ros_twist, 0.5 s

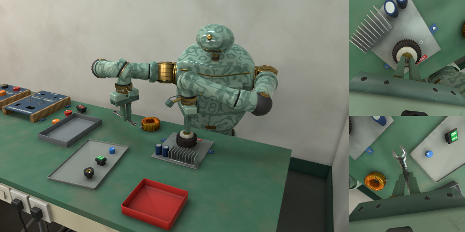R 499 -353 131, 0 0 -100, 77 -63 0, 13. L 479 -96 89, -1 -1 -100, -94 -35 1, 12. Base. Camera 1553 11 694, -88 -13 -45, -15 99 0

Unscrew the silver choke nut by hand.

right_twist: {linear: {x: 0.000, y: 0.000, z: 0.000}, angular: {x: 0.00, y: 0.00, z: 0.00}}
right_gripper: {position: 0.000}
left_twist: {linear: {x: 0.000, y: 0.000, z: 0.000}, angular: {x: 0.01, y: 0.00, z: 0.01}}
left_gripper: {position: 0.027}
cmd_vel: {linear: {x: 0.000, y: 0.000}, angular: {z: 0.000}}
